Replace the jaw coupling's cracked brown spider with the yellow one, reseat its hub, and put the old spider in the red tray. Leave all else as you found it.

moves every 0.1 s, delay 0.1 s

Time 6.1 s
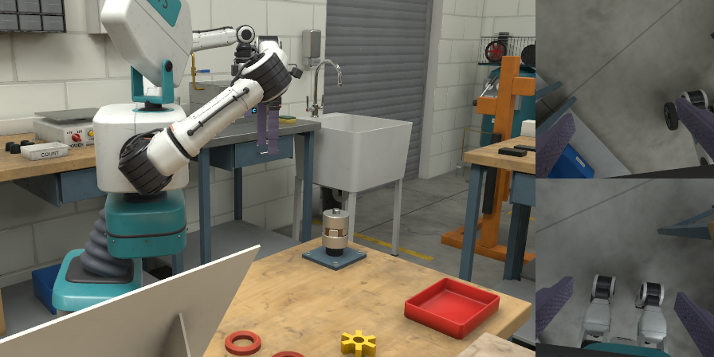C515 R504570595500600500515500401128e499517521 L491561703500600500515500401128e420508687

B519499418
B519499419
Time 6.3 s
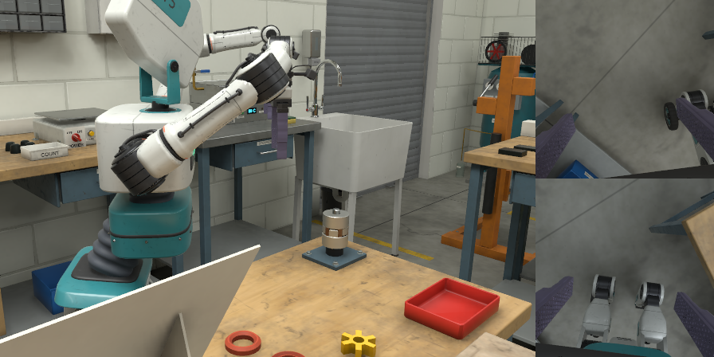C515 R511570584500600500502500400128e496517511 L512561692500600500502500400128e439508685

B519499421
B518498423
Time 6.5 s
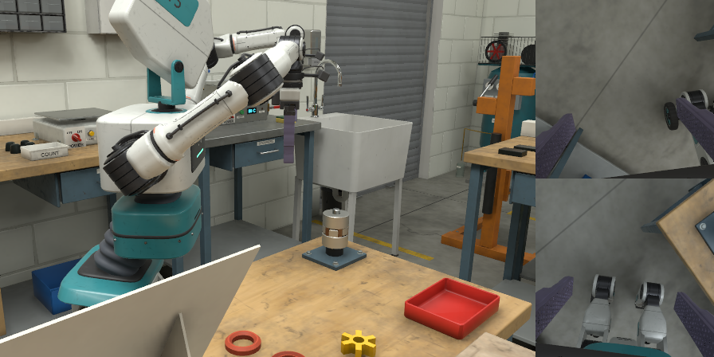C515 R515570575500600500493500400128e494517506 L527561683500600500493500400128e449508684

B517498426
B516499430
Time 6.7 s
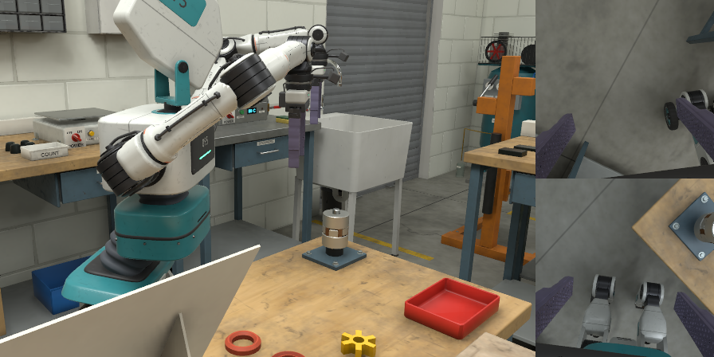C515 R520570560500600500478500402128e488517493 L547561665500600500478500402128e474508676

B515500433
B515499437
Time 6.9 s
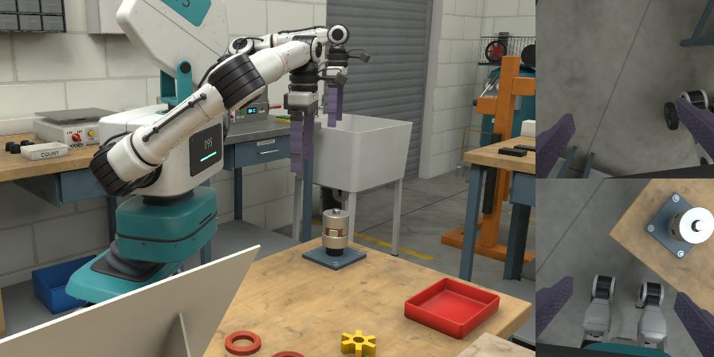C515 R522570550500600500468500405128e483517487 L560561651500600500468500405128e489508670

B514499442
B512499448
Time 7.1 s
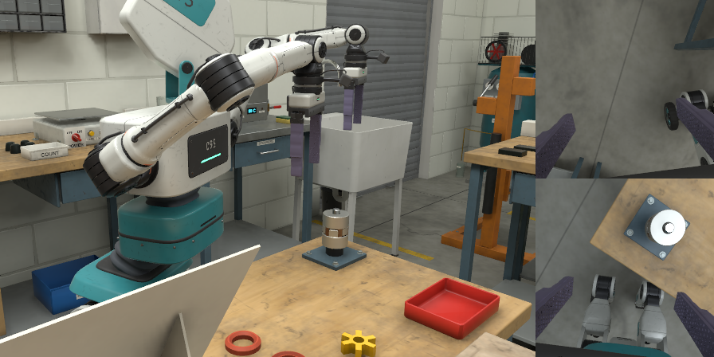C515 R523570543500600500462500408128e481517484 L568561641500600500462500408128e495508666

B510500454
L499500501 B509500460
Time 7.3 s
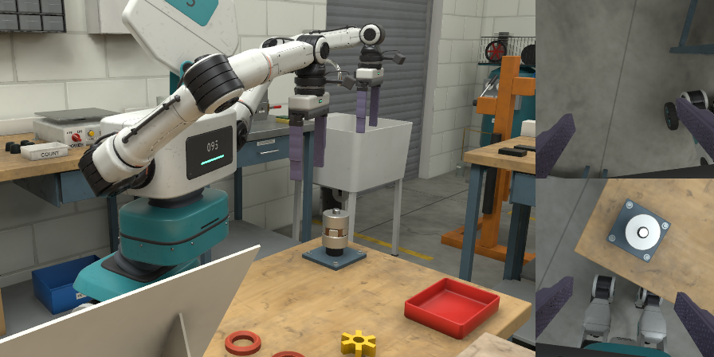C515 R523570533500600500453500412128e474517477 L577561627500600500453500412128e510508657

B508500466
L500500501 B507500473
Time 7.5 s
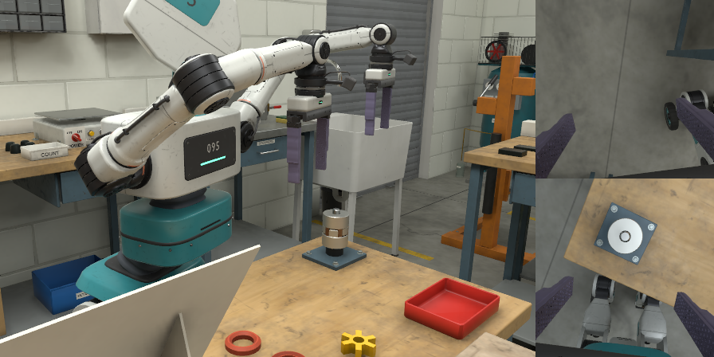C515 R523570527500600500448500414128e471517474 L582561618500600500448500414128e516508652

R500500501 B505500480
B503500487
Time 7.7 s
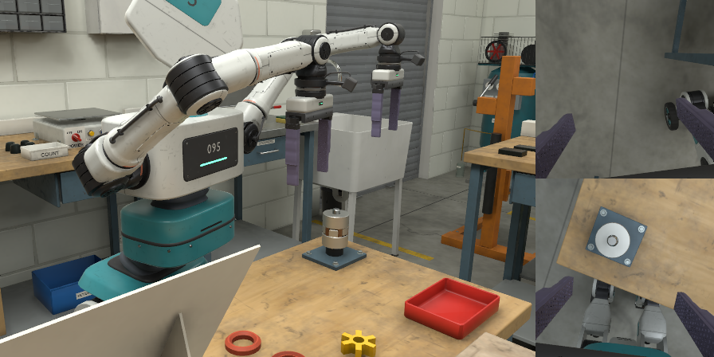C515 R522570524500600500446500416128e470517473 L584561614500600500446500416128e519508650

L499500501
hold
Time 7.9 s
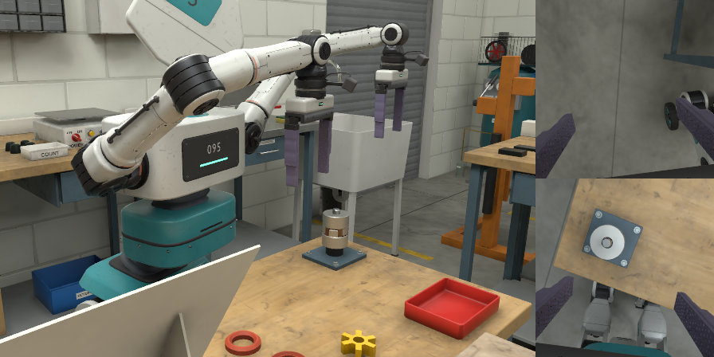C515 R522570523500600500445500417128e468517472 L585561611500600500445500417128e521509648

L500500501
hold
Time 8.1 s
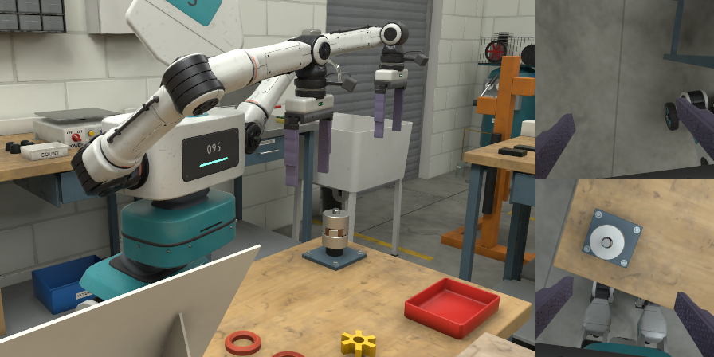C515 R522570523500600500445500417128e468517472 L585561612500600500445500417128e521509648

hold
hold
R497499497499501499500 L497501495499501500460
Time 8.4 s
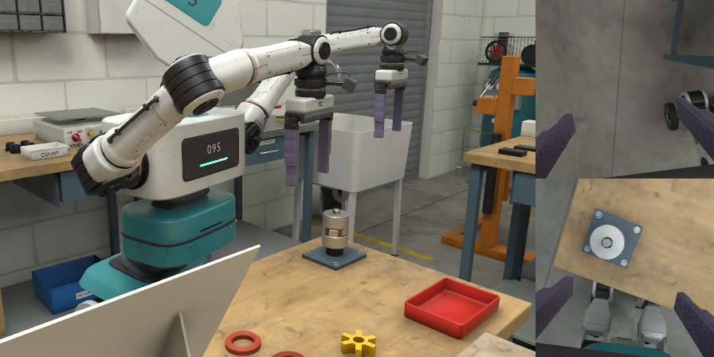C515 R522570523500600500445500417128e468517472 L585561612500600500445500417128e521509648

R492497493498503498500 L493503487499503499460
R485494487497506497500 L487506475498506498460
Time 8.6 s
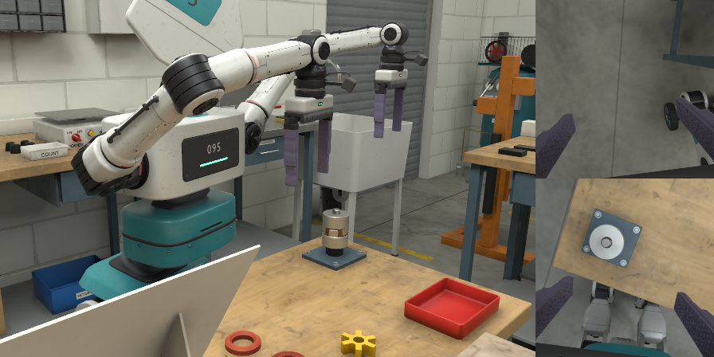C515 R521570522501600499444500417128e467516471 L584561610500600499444499417128e520509649

R480492482496509495500 L481508466497509497500
R475490478494511494500 L477510459495511497468
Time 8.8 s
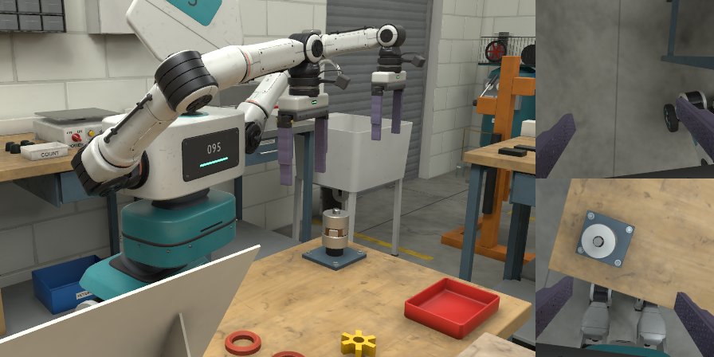C515 R519569520503600497441499420128e465515469 L582563606501600498441500419118e520509649

R471488475493512494500 L475511455495511497500
R470488473493513494500e464485486 L475511454495511497500e505505502
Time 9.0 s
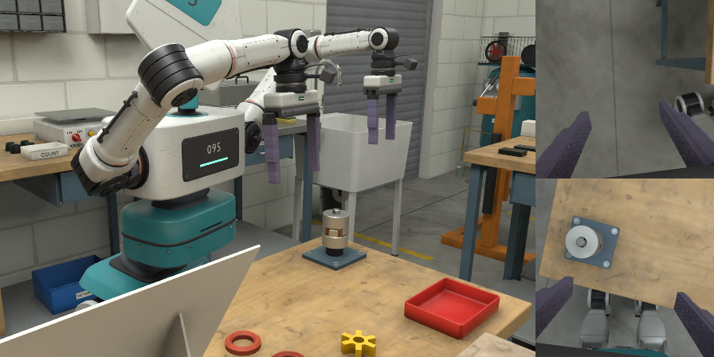C515 R513567515508599492434499425128e458512465 L577565597504600495434499425086e519509650

R470488473493513494500 L475511454495512497500
R473489477493511494500 L475512455494512498500
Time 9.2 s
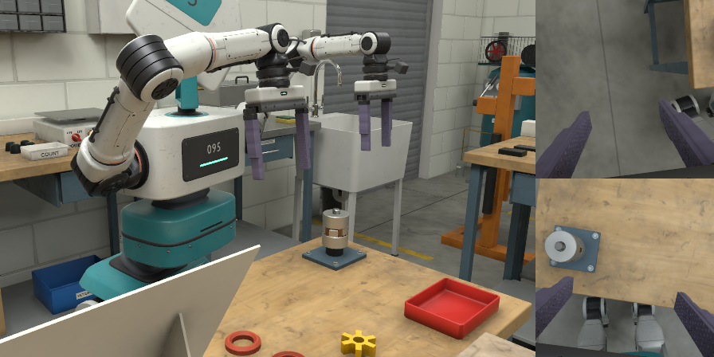C515 R505564508513598484425499434128e446507461 L570568584506599491426498432086e520509649

R477490480494509495500 L474511454494512498500e508500492
R483493485496507497500 L474511454495512497500e511501490
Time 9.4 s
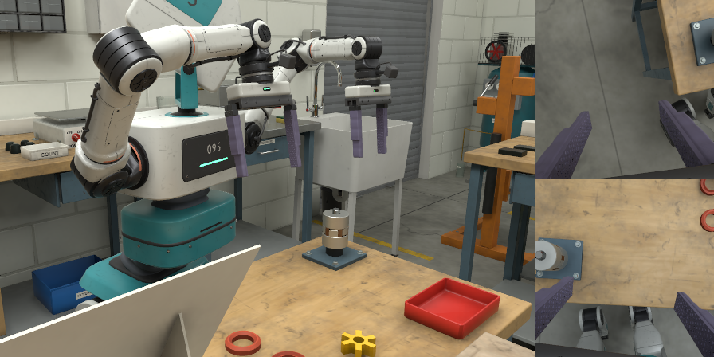C515 R499561503516596478420500440128e440506459 L564571574507599486420497439086e522509647

R490496491498504499500 L475511454495511497500e511499487
R496498496499502500500 L475511453494511497500e514500484
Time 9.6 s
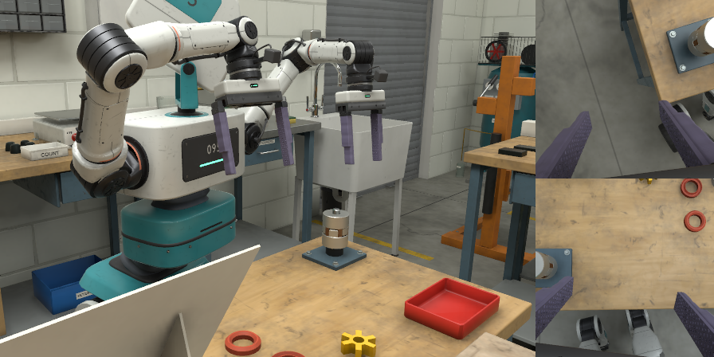C515 R496560500517595475417501444128e437505458 L558573564508598483415498447086e524508644

L475511453494512497500e518503482
L475511454494512497500e519503479
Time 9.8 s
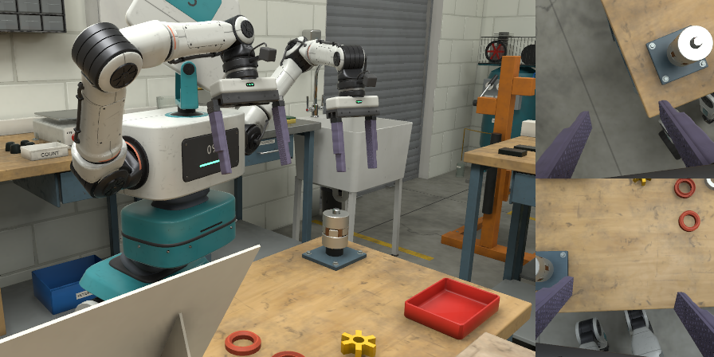C515 R495559499517595475417500445128e437505458 L552575554509597478411498455086e528508640

L475511454494512498500e519503475
L476511456495511498500e520505474
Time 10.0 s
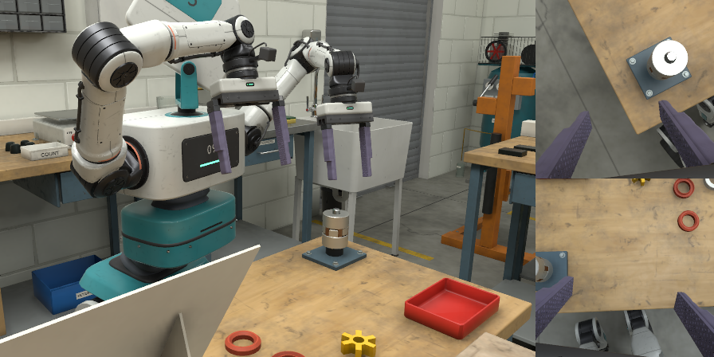C515 R495559500517595474417500445128e437505458 L548577546509596475408499461086e530508637

L479510461495510498500e517505474
L485507472496507498500e514506481
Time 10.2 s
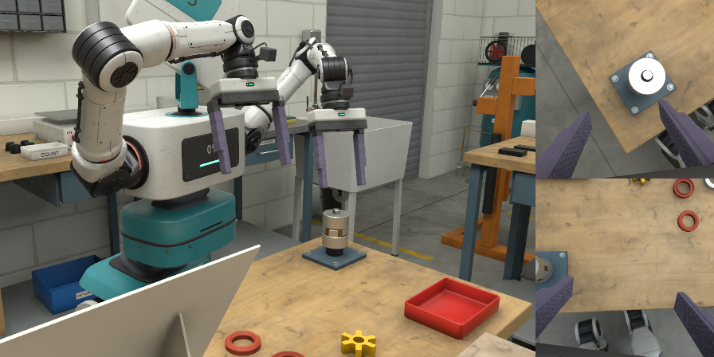C515 R495559500517595474417500445128e437505458 L541580534509595470404500471086e535509628

L491503483497504499500e511508489
L496501492498502500500e507506495
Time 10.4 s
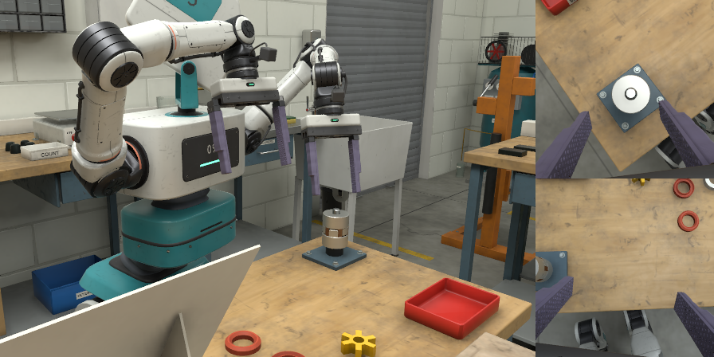C515 R495559499517595474417500445128e437505458 L538582530509594468403500474086e537510626

L500500497499501500500
L500500499
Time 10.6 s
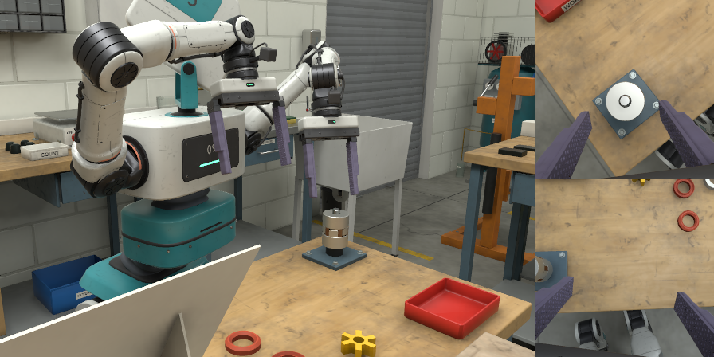C515 R495559500517595474417500445128e437505458 L537582528508594467403500476086e538511625

hold
L500501500
L501504499
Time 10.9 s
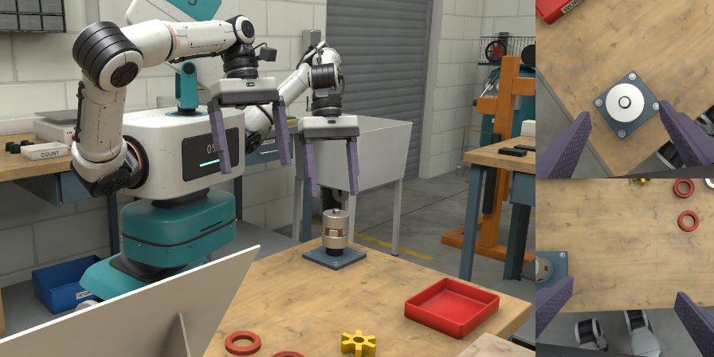C515 R495559500517595474417500445128e437505458 L537582528508594467403500476086e538511625

L501509497
L501515494e508507492
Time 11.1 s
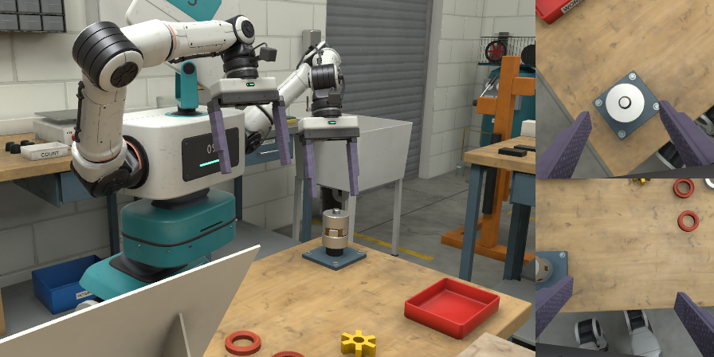C515 R495559500517595474417500445128e437505458 L538583527508594467403500476086e539512624

L501520492e512512490
L501522492e510510489
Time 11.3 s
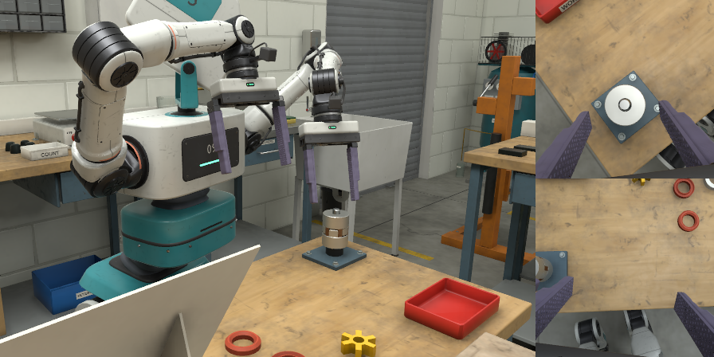C515 R495559500517595474417500445128e437505458 L538586526508594467403500476086e540513623

L501521492
L501516494
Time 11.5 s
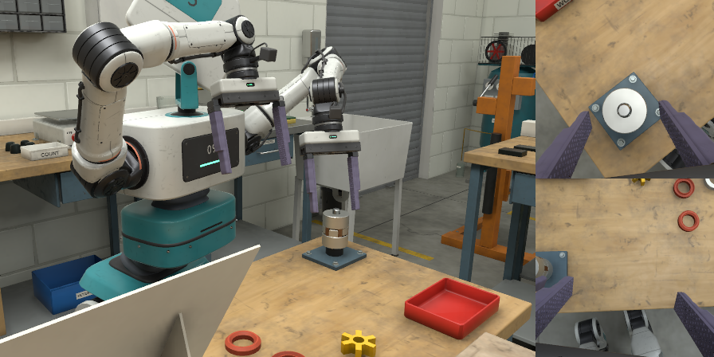C515 R495559500517595475417500445128e437505458 L538592524508594467403500476086e543515619

L501511496
L500505498
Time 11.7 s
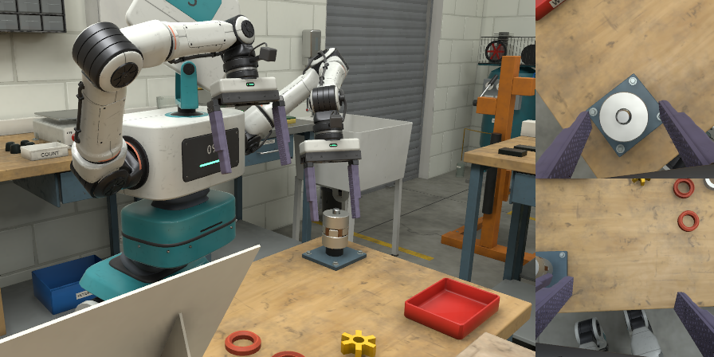C515 R495559500517595475417500445128e437505458 L538595523508594467403500476086e544516618

hold
L500500500
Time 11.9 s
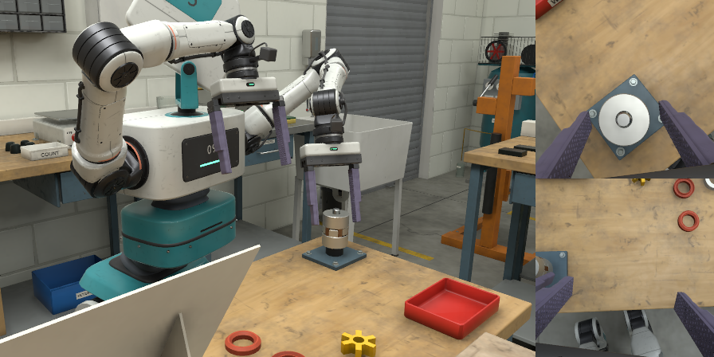C515 R495559500517595474417500445128e437505458 L538596522508594467403500476086e544516617

L500500500500500500461
hold
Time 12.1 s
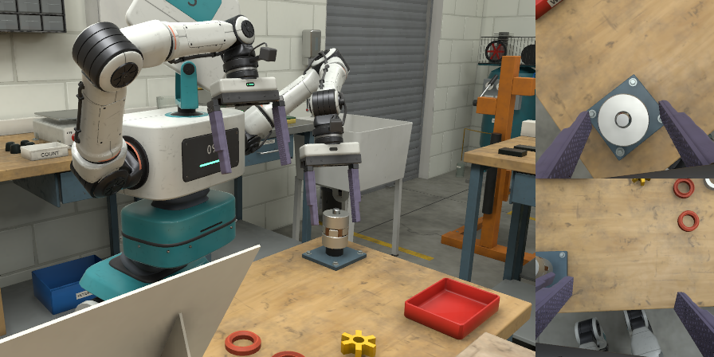C515 R495559500517595474417500445128e437505458 L538596522508594467403500476086e544516617

L500500500
hold
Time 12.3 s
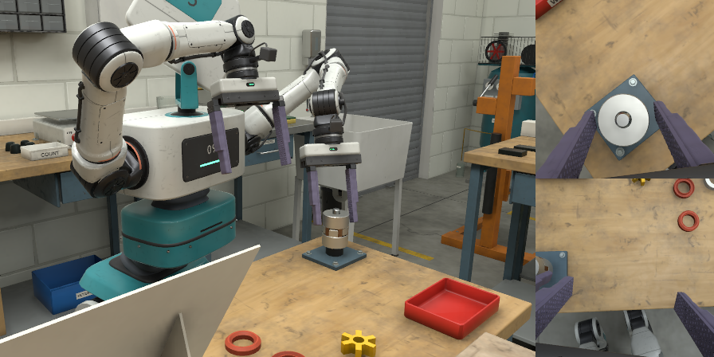C515 R495559500517595474417500445128e437505458 L538596522508594467403500476058e544516617

hold
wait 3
L500494500
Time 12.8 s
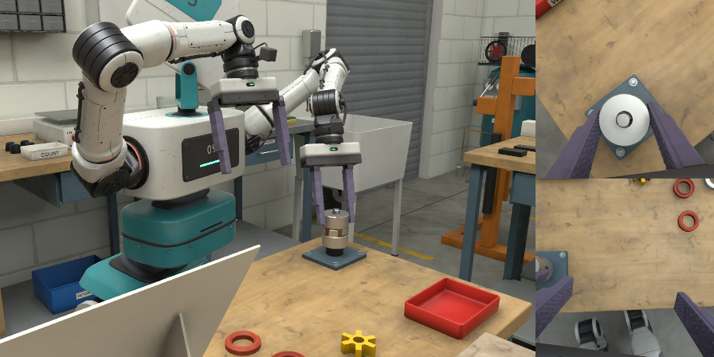C515 R495559500517595474417500445128e437505458 L538596522508594467403500476057e544516617

L500486500
L500477500
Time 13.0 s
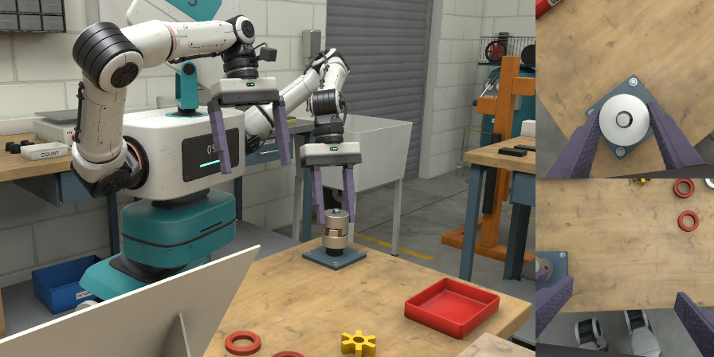C515 R495560500517595475417500445128e437505458 L538594523508594467403500476057e543515618

R500500501500500500460 L500471500
R504502504499499499460 L500466500
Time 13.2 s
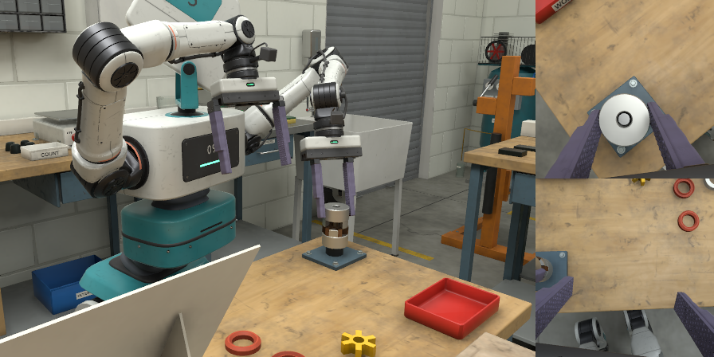C515 R495559500517595474417500445128e437505458 L538589523508594467403500476057e542514619

R510505509499498499460 L502464499499500501500
R518510518499497499460 L509471497497500503500
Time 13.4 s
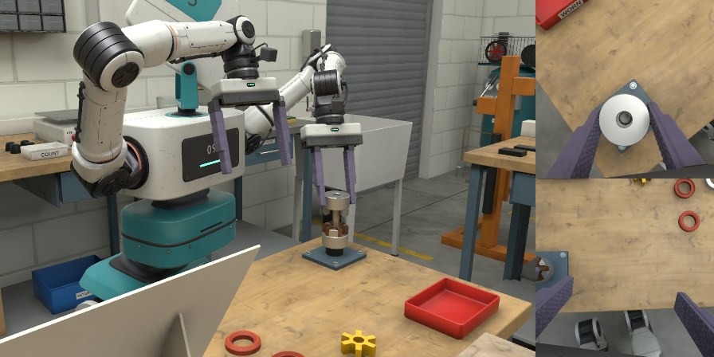C515 R496560500518595474417500444124e438505459 L538583522508594467403500476057e541513620

R527514526498497498473e526495523 L517481494495500505500
R533517531497496498500e531495529 L527491491492500508500
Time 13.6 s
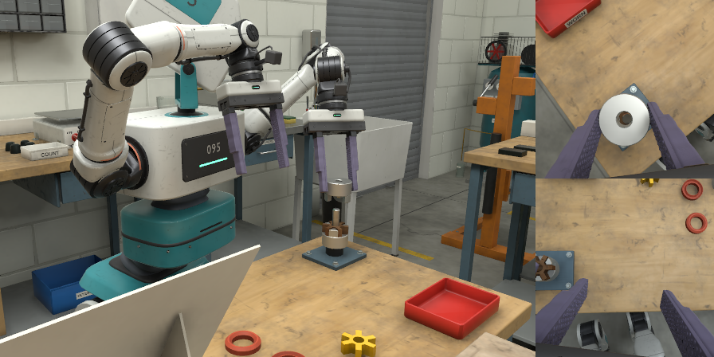C515 R499562504519595474418500442088e442505462 L540576522506593465403498477057e540512621

R535518534497495498500e533499531 L535497489489500511500
R536519535498494497500e532503533 L540500487488500512500
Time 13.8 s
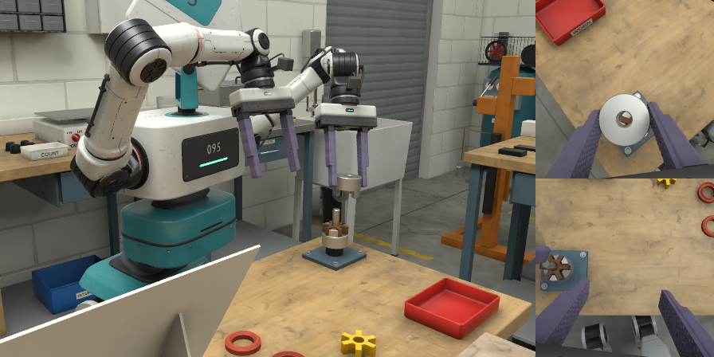C515 R507565511521594472420500440084e449503468 L545574520500592460403490477057e543516622

R536519535498494497500e530505533 L541500487487499512500
R535520532498495497500 L538499488488499511500
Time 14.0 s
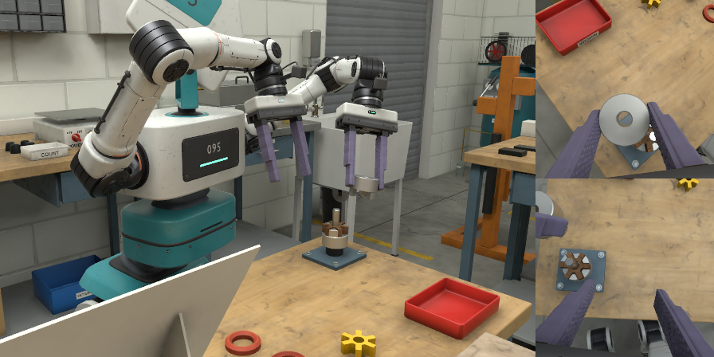C515 R517571520524593471423500436076e460504480 L557574516489586450405476479057e549526623

R534523528498495497500 L534498490489499510500
R529530516498496497500 L525499492492500507500
